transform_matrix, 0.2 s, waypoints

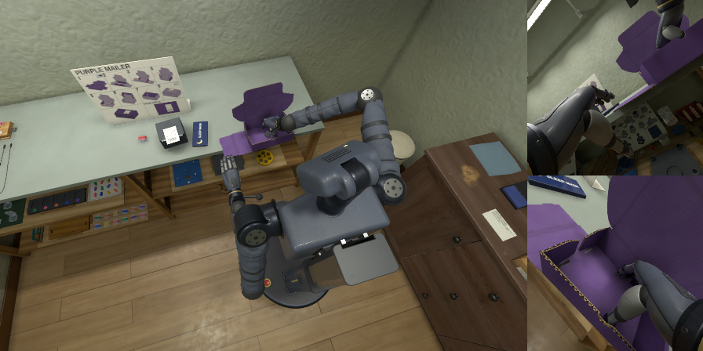R 569 10 815, 2 1 -100, 94 34 2, 94, tips 14 -7 124, 21 101 125, 4 103 124, -13 103 121, -28 101 104. L 439 234 794, 81 -2 -58, -58 1 -81, 96, tips 15 12 123, 21 -106 124, 4 -106 125, -13 -107 122, -28 -104 102. Base. Camera -113 254 1810, 42 -14 -90, -27 -96 2
right matrix: -0.342 0.939 0.016 0.569 0.940 0.342 0.005 0.010 -0.001 0.017 -1.000 0.815; gripper: 0.094; thumb: 0.014 -0.007 0.124; index: 0.021 0.101 0.125; middle: 0.004 0.103 0.124; ring: -0.013 0.103 0.121; little: -0.028 0.101 0.104
left matrix: -0.018 -0.581 0.814 0.439 -1.000 0.010 -0.015 0.234 0.001 -0.814 -0.581 0.794; gripper: 0.096; thumb: 0.015 0.012 0.123; index: 0.021 -0.106 0.124; middle: 0.004 -0.106 0.125; ring: -0.013 -0.107 0.122; little: -0.028 -0.104 0.102
base: 0.000 0.000 0.000

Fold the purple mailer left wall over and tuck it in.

right matrix: -0.342 0.939 -0.006 0.566 0.940 0.343 0.001 0.009 0.003 -0.006 -1.000 0.803; gripper: 0.096; thumb: 0.016 -0.015 0.122; middle: 0.004 0.105 0.125; ring: -0.013 0.106 0.120
left matrix: -0.018 -0.529 0.849 0.436 -1.000 0.003 -0.019 0.233 0.007 -0.849 -0.529 0.783; thumb: 0.015 0.013 0.123; middle: 0.004 -0.107 0.125
